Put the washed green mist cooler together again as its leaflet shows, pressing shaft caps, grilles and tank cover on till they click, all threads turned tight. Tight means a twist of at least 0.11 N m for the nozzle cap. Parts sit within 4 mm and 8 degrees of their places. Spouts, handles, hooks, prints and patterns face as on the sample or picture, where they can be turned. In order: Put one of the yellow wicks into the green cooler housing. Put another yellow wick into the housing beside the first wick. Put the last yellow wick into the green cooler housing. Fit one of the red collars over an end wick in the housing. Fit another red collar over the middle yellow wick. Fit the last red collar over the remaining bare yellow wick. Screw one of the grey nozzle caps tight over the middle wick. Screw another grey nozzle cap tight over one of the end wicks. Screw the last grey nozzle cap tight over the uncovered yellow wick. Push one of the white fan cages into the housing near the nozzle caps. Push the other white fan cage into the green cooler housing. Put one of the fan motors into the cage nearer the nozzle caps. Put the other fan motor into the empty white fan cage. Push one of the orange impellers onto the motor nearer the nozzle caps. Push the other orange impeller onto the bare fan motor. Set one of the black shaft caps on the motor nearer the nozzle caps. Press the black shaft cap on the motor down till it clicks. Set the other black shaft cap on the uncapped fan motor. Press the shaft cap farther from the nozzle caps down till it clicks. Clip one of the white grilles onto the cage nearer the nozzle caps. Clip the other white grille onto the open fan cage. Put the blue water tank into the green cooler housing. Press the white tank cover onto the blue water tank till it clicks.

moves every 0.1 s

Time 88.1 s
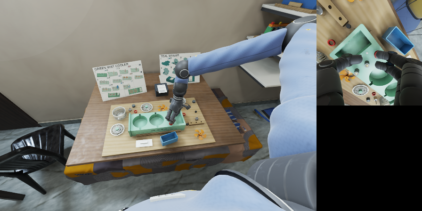C547 R527668379496600494445492417032t500472659i515526660m485526660e627537369 E482547

R509500510501483499500e503499498
R510500510501483499500e503498498
R510499511501482500500e504498497
R510499511501482500500e504499497
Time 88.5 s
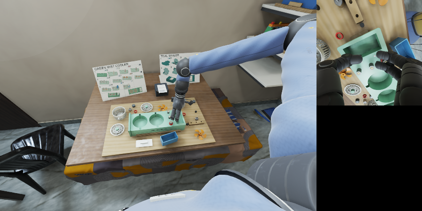C547 R531668384498600494469493405032t500472659i515526660m485526660e628535368 E482547

R510500510501482499500e504499498
R509500509501483499500e501499499
R509500510502482500500e504499497
R509500510502482500500e507504496
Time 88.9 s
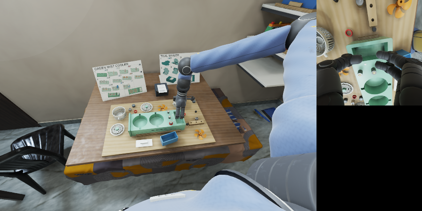C547 R535669389500600494492494401032t500472659i515526660m485526660e629534368 E482547

R510500510501482500500e508511496
R510501510501483500500e508513496
R510502510501483500500
R509502510502482500500
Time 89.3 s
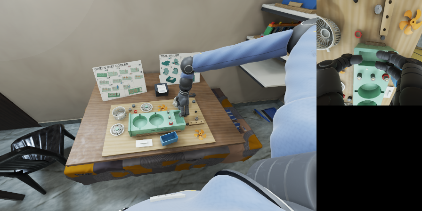C547 R540670394500600496522496403032t500472659i515526660m485526660e632537366 E482547

R509502510502482500500
R509502510501483500500
R509503509501483500500
R509504509501482500500
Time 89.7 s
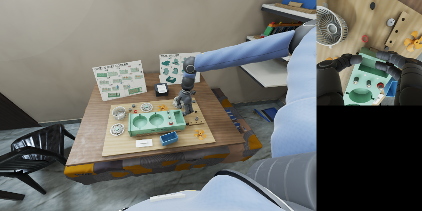C547 R544672399501600498547498412032t500472659i515526660m485526660e634538365 E482547

R509505509501482500500
R508506509501483500500e508512496
R508507509501483501500e509515495
R509511507501484501500
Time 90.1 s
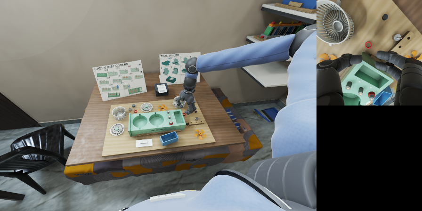C547 R548675404501600499569499428032t500472659i515526660m485526660e636541363 E482547

R507514507501486500500
R505515505501490500500
R501511502501495500500
R500505499
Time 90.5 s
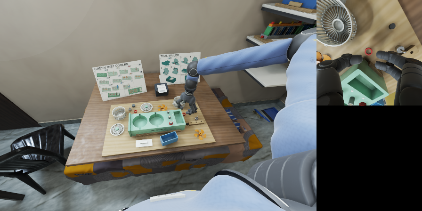C547 R551681406500600500579500439032t500472659i515526660m485526660e636544364 E482547

hold
hold
hold
R499499499
hold
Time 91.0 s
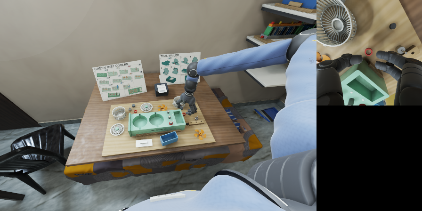C547 R551682406500600500579500439032t500472659i515526660m485526660e636544364 E482547

hold
hold
R499502499
R499507500
R499514501
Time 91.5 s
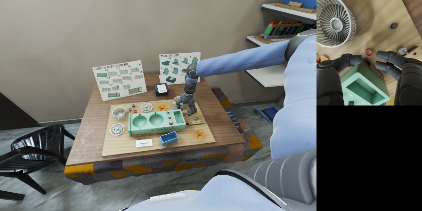C547 R550684407500600500579500439032t500472659i515526660m485526660e635545364 E482547

R499518501
R499516500
R500513499
R500508499
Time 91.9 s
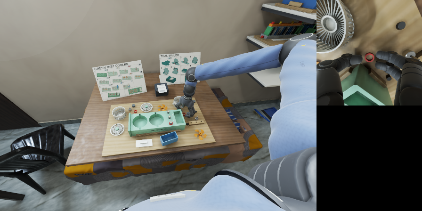C547 R550692407500600500579500439032t500472659i515526660m485526660e633549366 E482547

R499506498e502510500
hold
hold
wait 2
Rt500504500i500495500m500495500
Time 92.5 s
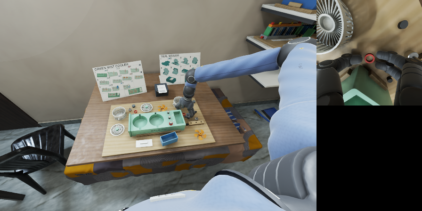C547 R550694407500600500579500439032t500472659i515526660m485526660e634552366 E482547

Rt500505500
Ri500495500m500495500
Rt500503500i500494500m500495500
Rt500503500i500495500m500495500
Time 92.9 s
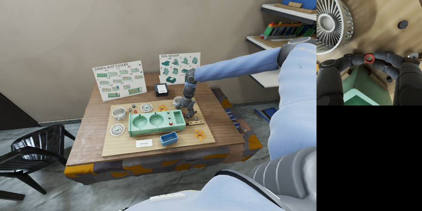C547 R550694407500600500579500439020t500477659i515519660m485520660e634552366 E482547

Rt500503500i500494500m500495500
Rt500504500i500494500m500495500
Rt500500499i500499499m500499499
Rt500502498i500499498m500498498
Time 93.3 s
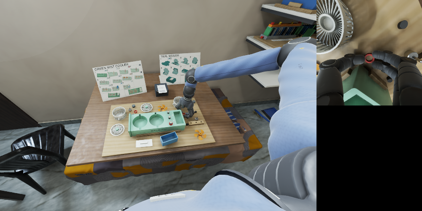C547 R550694407500600500579500439017t500478659i515516661m485517661e634552366 E482547

Ri500498498
R500498499t500504499i500497499m500497499
R500494499
R499488499
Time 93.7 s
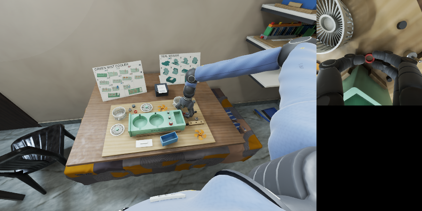C547 R550693407500600500579500439016t500479659i515517661m485517660e634551365 E482547

R499478499500497500500
R499468499499494499500
R498460499499490499500
R497458498498487498500e500479499
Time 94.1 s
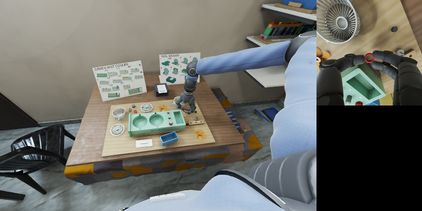C547 R550679407501600499586499448016t500479659i515517661m485517661e636546364 E482547

R493464495498487498500e495480502
R485472490498488498500
R475483482498487498500
R467491477499485497500
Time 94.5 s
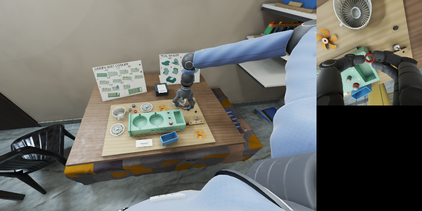C547 R542668401504600498594496466016t500479659i515517661m485517661e632538366 E482547

R462498473499483497500
R461499472499483497500e464496521
R463499473499485498500e464495519
R467498476499488498500
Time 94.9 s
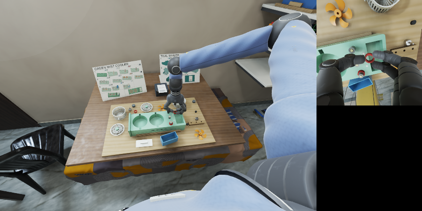C547 R527668390509600498599491490016t500479659i515517661m485517661e617535375 E482547

R473499480499492499500
R479500485499496500500
R486501489499498500500
R492501493
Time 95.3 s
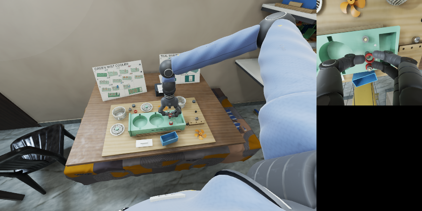C547 R519669385510599498599490496016t500479659i515517661m485517661e608536379 E482547

R496501496
hold
hold
hold
hold
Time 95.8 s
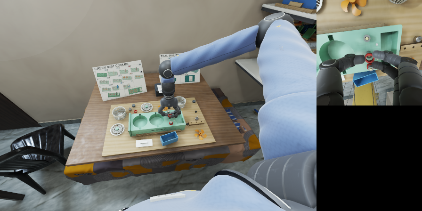C547 R519669384510600498599490496016t500479659i515517661m485517661e607536380 E482547

R499502499501500503500
R499504500502500505500
R501505500502500504500
R500504499
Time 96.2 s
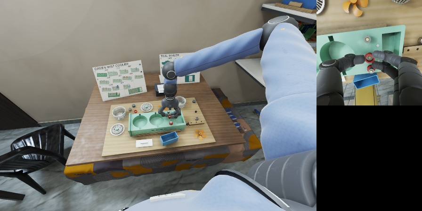C547 R519671385504600500600496496016t500479659i515517661m485517661e611538378 E482547

R499502499
hold
hold
hold
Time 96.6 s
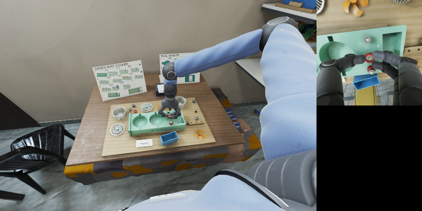C547 R519672385504600500600496496016t500479659i515517661m485517661e612539378 E482547

R499502499
R499506499
R499507499
R500506498t500502499i500496498m500496498
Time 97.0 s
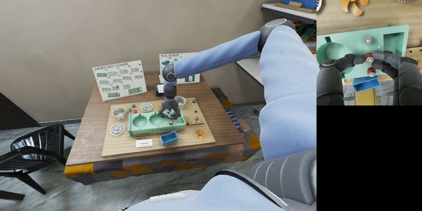C547 R519675385504600500600496496016t500479659i515517661m485518661e611540378 E482547

R499503498
hold
R499499499
hold
Ri500497498m500497498
Rt500501500i500499500m500499500
Rt500499500i500501500m500501500
Rt500498500i500502500m500502500
Rt500496500i500504500m500504500
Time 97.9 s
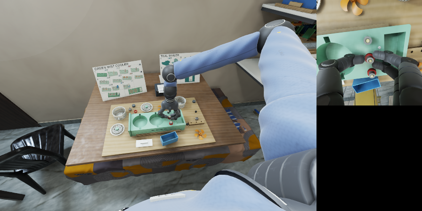C547 R519675385504600500600496496019t500477659i515518661m485519661e611541378 E482547

Rt500495500i500505500m500505500
Rt500495500i500509500m500508500
hold
Ri500504499
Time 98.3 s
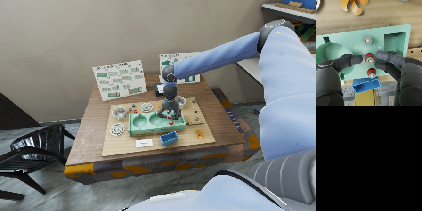C547 R519675385504600500600496496032t500472659i515526661m485526661e611541378 E482547

Rm500501499
hold
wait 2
R499494499t500501500
R499489499e501492499
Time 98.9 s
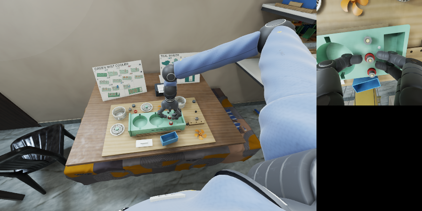C547 R519674385504600500600496496032t500472659i515526660m485526660e611541378 E482547

R500484498
R499482498
R497487500
R493491503
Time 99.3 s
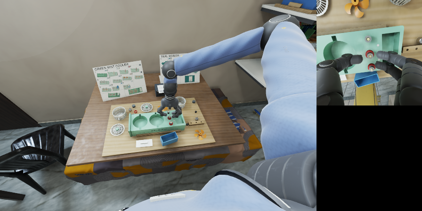C547 R518669385504600500600496496032t500472659i515526660m485526660e611537378 E482547

R484495506500498500500
R474498509500495500500
R465501513500490500500
R459502516500486500500
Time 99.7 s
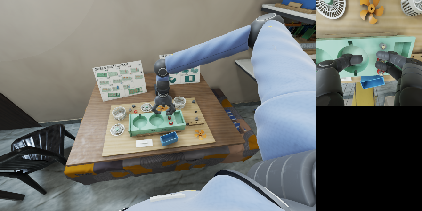C547 R506669390504600500600496507032t500472659i515526660m485526660e601537382 E482547

R456502517501484501500e460500513
R456503517501483502500e460500511
R456503517500483502500
R456503517500483501500
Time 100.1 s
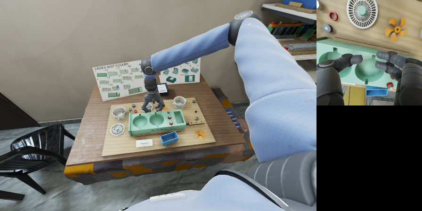C547 R487671398503600500595498531032t500472659i515526660m485526660e584536387 E482547

R456504518500483501500
R455506518500483501500
R455506517500483502500
R456506517501483502500
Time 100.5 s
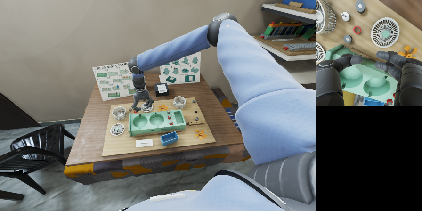C547 R468674406501600500584499555032t500472659i515526660m485526660e565538390 E482547

R461507516501486501500
R466509513501489501500e462505501
R473510510500492501500e470506500
R481509507501496501500e479509500
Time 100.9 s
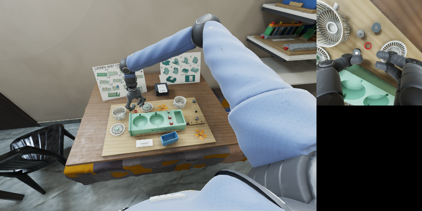C547 R455678412501600499574500567032t500472659i515526660m485526660e549539391 E482547

R488507504e489512501
R495505501e494509500
R498503499500500500500
hold
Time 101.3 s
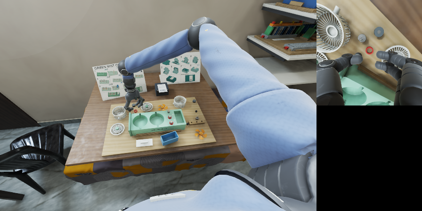C547 R452680413500600500574500567032t500472659i515526660m485526660e546542391 E482547

hold
hold
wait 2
R499502500t500501500i500499500m500499500
R498506500501501500500t500506497i500495498m500495498
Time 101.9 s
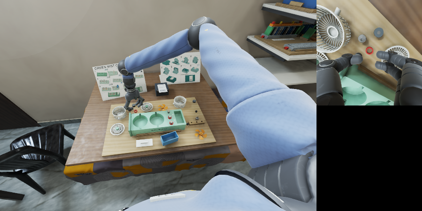C547 R452680413500600500574500567031t500472659i515526660m485526660e545542391 E482547

R497512499501503500500t500502499i500498500m500498500
R497516499501504499500t500507497i500494498m500495498
R498517500501503499500t500500501i500499500m500499500
R499516500t500504499i500496499m500496499
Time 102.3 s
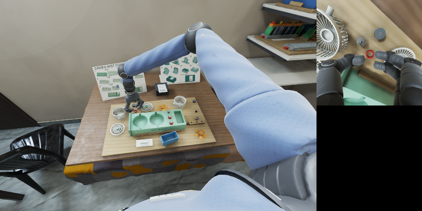C547 R451686413501600501577499564022t500478656i515522659m485522659e543546391 E482547

R500512499t500497502i500502502m500502502
R500509498
R500506498
R499504499
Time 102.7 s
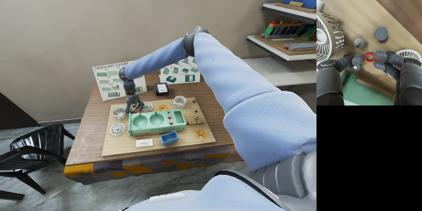C547 R451692413501600501577499564025t500476658i515523660m485523660e542550391 E482547

R499501499
hold
R500499499
hold
hold
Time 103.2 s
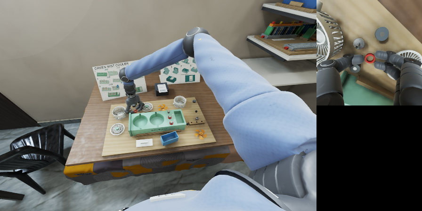C547 R451693413501600501577499564026t500475658i515523660m485524660e542550391 E482547

hold
Rt500506500i500495500m500495500
hold
Ri500495500m500495500
Rt500498500i500494500m500495500
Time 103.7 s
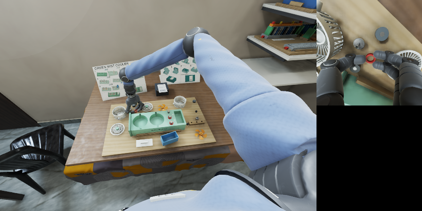C547 R451692413501600501577498564017t500480659i515519661m485520661e542550391 E482547

Rt500499499i500499499m500499499
Rt500502498i500498498m500498498
R499496499i500500498
R499491499t500504499i500498499
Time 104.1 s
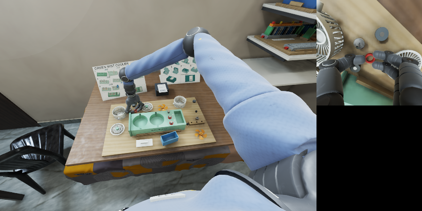C547 R451692413501600501577498564017t500479658i515518660m485518660e542550391 E482547

R502482498500501500500m500498500
R506472497500502500500
R516465494500503499500
R528464491501505498500m500498499
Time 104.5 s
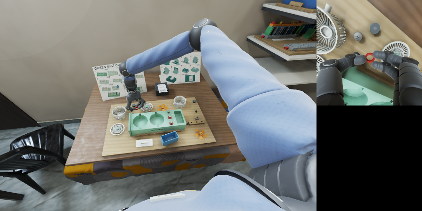C547 R457680412502600502579498561016t500480658i515518660m485518660e548543391 E482547

R538469489501506498500
R546475488500507497500
R550482486500507497500e541485496
R550487486500507497500
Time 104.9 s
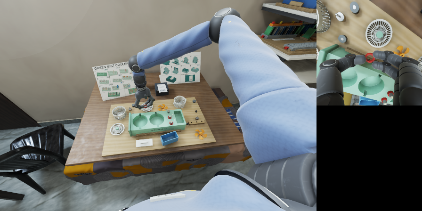C547 R477670407505600503585494553016t500480658i515518660m485518660e565534390 E482547

R551491485500507497500
R550492485500507497500
R551494485500507497500
R549495487500507497500e541495490
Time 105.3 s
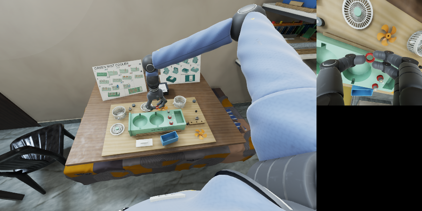C547 R499667401508600503590491543016t500480658i515518660m485518660e584531386 E482547

R545495488500506498500
R538496488500504498500
R531498490500502498500
R522500494
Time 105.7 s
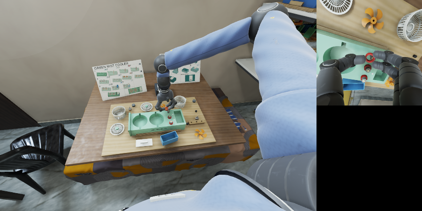C547 R513666398510599503592489539016t500480658i515518660m485518660e599530382 E482547

R513501496
R506503497
R501503498
hold
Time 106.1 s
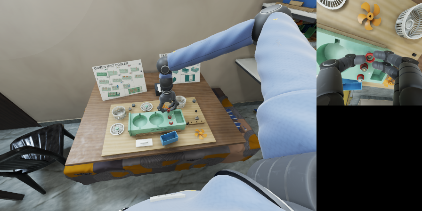C547 R517668397511599503592489539016t500480658i515518660m485518660e602531381 E482547

hold
R499498499500501500500
hold
hold
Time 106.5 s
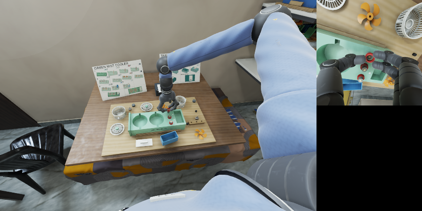C547 R517668397511599503592489538016t500480658i515518660m485518660e602531381 E482547

R500501498498500499500
R499504497497500499500
R499505497498500499500
R499504498
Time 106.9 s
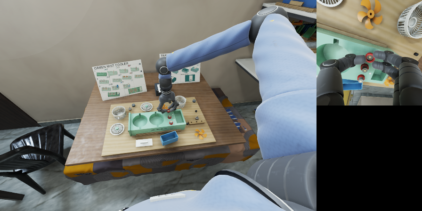C547 R517670396512599500592489538016t500480658i515518660m485518660e600532382 E482547

hold
hold
R500499499
hold
hold
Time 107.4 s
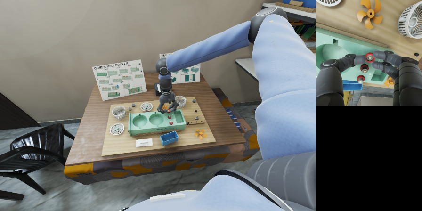C547 R517670396512599500592489538016t500480658i515518660m485518660e600533382 E482547

hold
R499502498
R499506498
R500507499
R500506499
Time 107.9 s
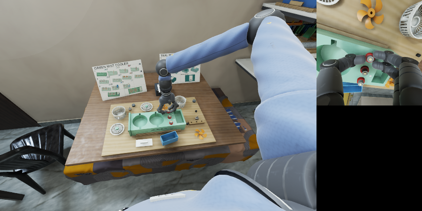C547 R517673396512599500592489538016t500480658i515518660m485518660e600534382 E482547

hold
R499500498
hold
hold
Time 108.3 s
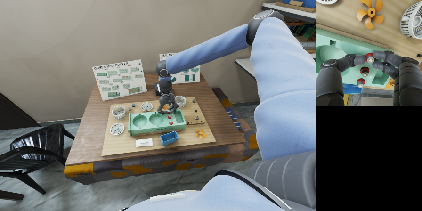C547 R517674396512599500592489538016t500480658i515519660m485519660e600535382 E482547

Rt500501500i500498499
Ri500499500m500499500
Rt500499500i500501500m500501500
Rt500497500i500502500m500502500
Rt500496500i500504500m500504500
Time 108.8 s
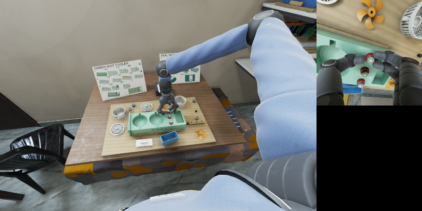C547 R517674396512599500592489538018t500479658i515519660m485520660e600535382 E482547

Rt500494500i500507500m500507500
Rt500494501
hold
hold
hold
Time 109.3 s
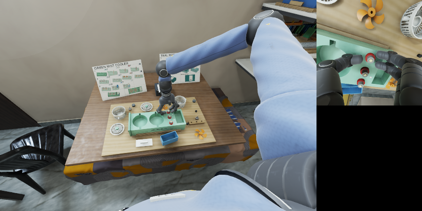C547 R517674396512599500592489538031t500473658i515526661m485526661e600535382 E482547

hold
R500496499e499497500
R500491499t500499501
R499483499t500499500
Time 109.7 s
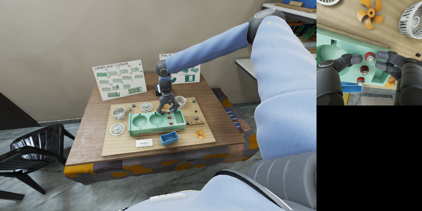C547 R517672396512599500592489538032t500472659i515526661m485526661e600534382 E482547

R499478499500500501500
R500477499500500505500
R501480498500500509500
R501485498500500508500
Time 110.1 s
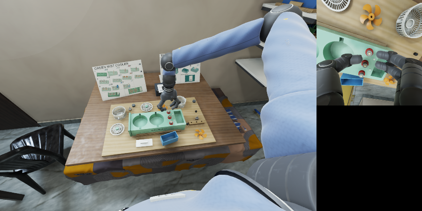C547 R517663396503600500592497538032t500471658i515526661m485526661e608530378 E482547

R500491499500500505500
hold
R498498499500500501500
hold
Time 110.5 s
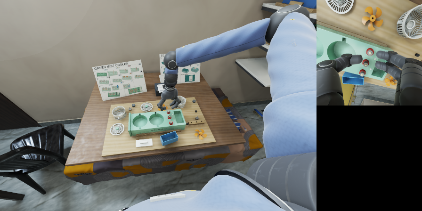C547 R517662396500600500592500538032t500471658i515526661m485526661e613530376 E482547

hold
hold
hold
Rt500498503i500503502m500503502
